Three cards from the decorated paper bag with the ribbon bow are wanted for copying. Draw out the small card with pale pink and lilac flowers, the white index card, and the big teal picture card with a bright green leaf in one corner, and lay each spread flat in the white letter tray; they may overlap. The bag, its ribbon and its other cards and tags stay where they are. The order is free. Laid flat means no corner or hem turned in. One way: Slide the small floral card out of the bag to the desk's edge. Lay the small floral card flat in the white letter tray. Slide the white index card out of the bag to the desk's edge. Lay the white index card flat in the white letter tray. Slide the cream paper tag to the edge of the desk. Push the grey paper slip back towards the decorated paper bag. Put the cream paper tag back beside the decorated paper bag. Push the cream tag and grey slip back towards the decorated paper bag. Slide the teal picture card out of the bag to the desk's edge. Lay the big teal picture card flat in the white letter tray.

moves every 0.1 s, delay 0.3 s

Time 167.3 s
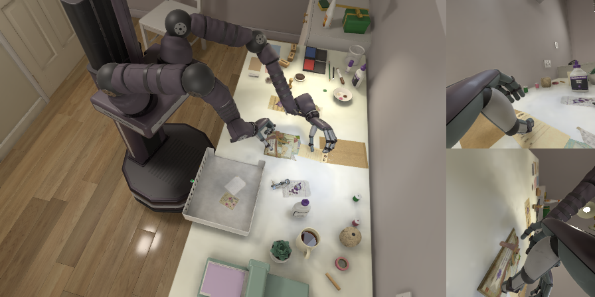C556 R556774446571569486519500598068t515484639i515600641m506535580r491532570l478531562e478649411 L607772428495560420442563551051t515491640i521425641m504425641r488425636l472423621e536704533

R503500499500493500500
R507501499500486500500
R510501497500481500500
R511501497500479500500e489528459
R511501495500479499500e491529466
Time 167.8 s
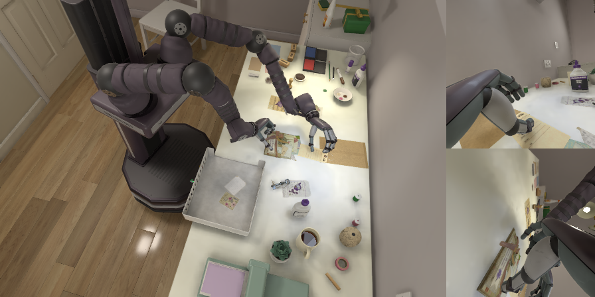C556 R556774446571569487518500598068t515484639i515600641m506535580r491532570l478531562e478649411 L607772428495560420442563551051t515491640i521425641m504425641r488425636l472423621e536704533

R510502495500479499500e496527479
R507506496500482500500e501523492
R504509498500486500500e506519503 L499500499
R501513500500491500500e508518507 L499505499
